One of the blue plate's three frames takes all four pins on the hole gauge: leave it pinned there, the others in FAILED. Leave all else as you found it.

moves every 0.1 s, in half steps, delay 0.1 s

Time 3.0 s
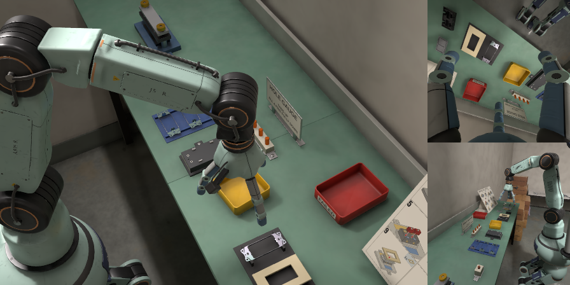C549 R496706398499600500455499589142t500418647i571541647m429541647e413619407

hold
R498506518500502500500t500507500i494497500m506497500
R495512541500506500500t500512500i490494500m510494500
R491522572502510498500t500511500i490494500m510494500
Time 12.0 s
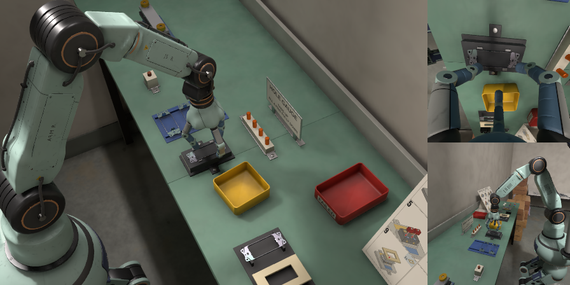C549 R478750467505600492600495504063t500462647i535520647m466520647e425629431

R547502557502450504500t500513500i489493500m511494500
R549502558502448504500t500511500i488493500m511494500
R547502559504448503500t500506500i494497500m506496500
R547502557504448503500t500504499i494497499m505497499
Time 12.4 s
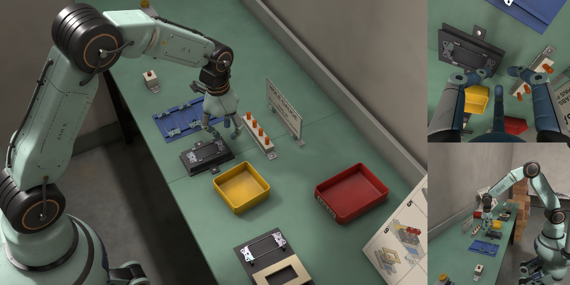C549 R487750479504600495592498539031t500478647i521512647m479513647e432635437

R549502556502448504500t500503499i496498499
R547504555502450504500t500503499i496498498m503498499
R543504551502454504500i498499499
R531502539502466504500t500499500i500500501m501499500
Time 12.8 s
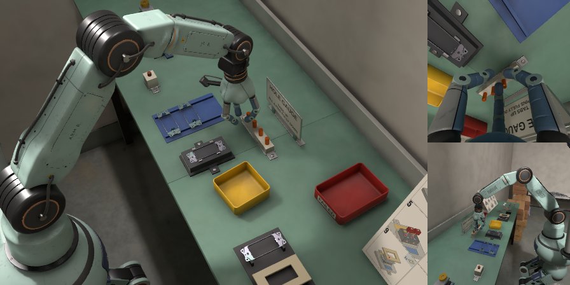C549 R498751492501600499571500571020t500483646i515509646m483510646e439645444

R519500524502478502500i501500501
R509500511m500500501
hold
hold
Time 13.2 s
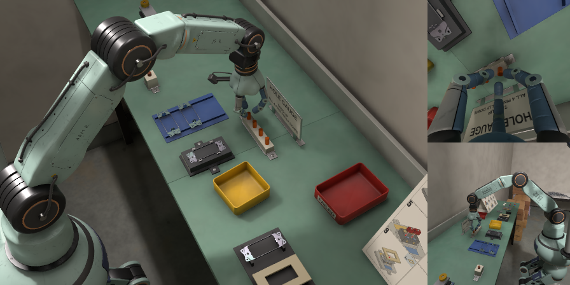C549 R503751498500600500557500582020t500482646i516509647m484509646e443651447

hold
R500508502500498500500
R502516502
R502520502500500500500
R500518502t500504501i495498500m505497500
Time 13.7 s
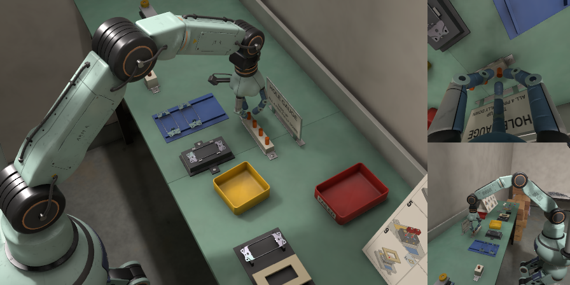C549 R503753498500600500556500583020t500482646i516509647m484509647e443651448

R500510502
Rt500505500i495497500m505497500
R500500500t500502499i498499499m502499499
Rt500505498i494496497m506497497
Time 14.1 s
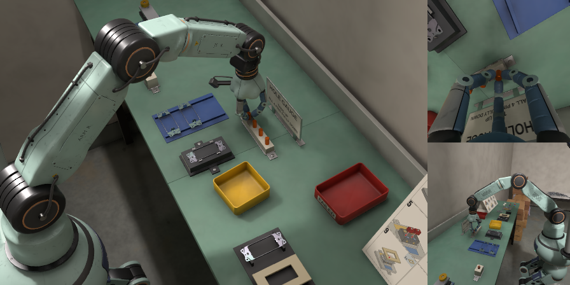C549 R503755498500600500556500583011t500486647i511507647m488507647e444653448

Rt500506497i493495496m508496496
R500498500i493496496
R500484500m506496497
R500468500
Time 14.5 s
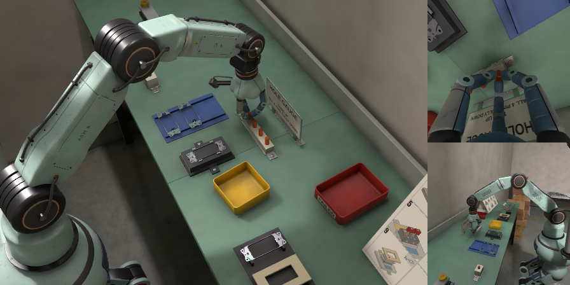C549 R503755498500600500556500583008t500487646i510506646m490506646e444652448

R493456495
R486454488
R470468471
R452490455
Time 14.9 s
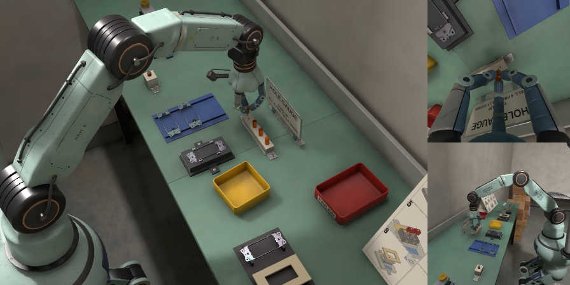C549 R502747497500600500556500583008t500487646i510506646m490506646e441648446

R434498440
R421500427
R416500422
R416500422
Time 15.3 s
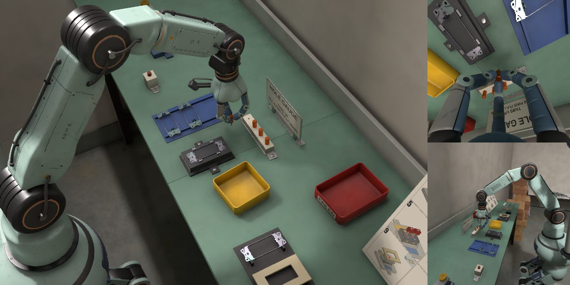C549 R488746485500600500556499583008t500487646i510506646m490506646e432636437

R416500422
R420500425
R432502436
R448504452
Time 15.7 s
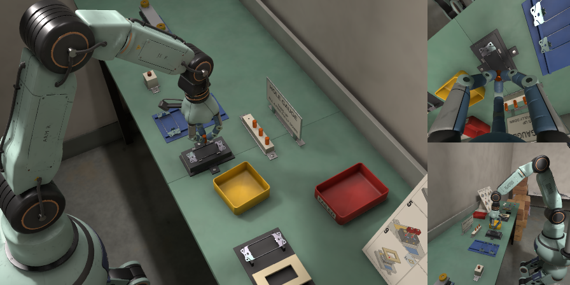C549 R470746468500600501556499583008t500487646i510506646m490506646e420625426

R471514473
R486522488
R496516497
hold
